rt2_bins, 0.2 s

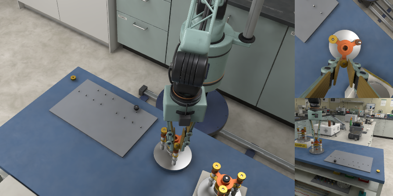R 878 73 1008, 0 0 -100, -33 94 0, 22. Base. Camera 1555 172 1939, -65 -21 -73, -34 94 4

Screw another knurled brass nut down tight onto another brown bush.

0 128 127 128 128 128 172 206 128 128 128
